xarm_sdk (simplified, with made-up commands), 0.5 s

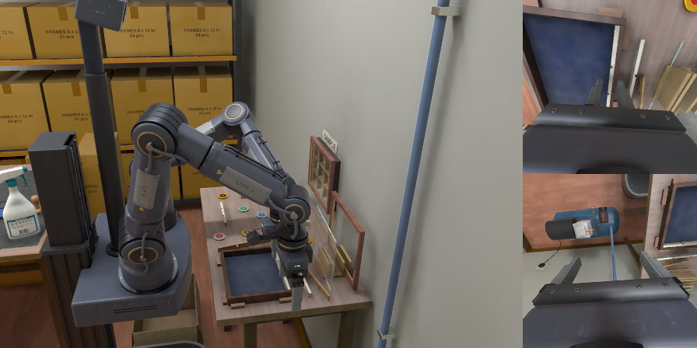R 399 -380 202, 0 0 -100, 0 100 0, 110. L 451 -66 73, 0 0 -100, 100 1 0, 25. Base. Camera 179 -1153 876, 17 89 -43, 98 -18 1
right.set_servo_cartesian([398.8, -379.5, 201.8, 180.0, -0.1, 179.9])
right.set_gripper_position(850)
left.set_servo_cartesian([450.8, -66.0, 72.6, 179.9, 0.1, 90.9])
left.set_gripper_position(197)
base.move(0.0, 0.0, 0.0)

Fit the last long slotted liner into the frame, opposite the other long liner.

right.set_servo_cartesian([399.2, -379.7, 201.8, 180.0, -0.1, 179.9])
left.set_servo_cartesian([506.8, -41.9, 45.3, 180.0, 0.1, 91.9])
left.set_gripper_position(201)
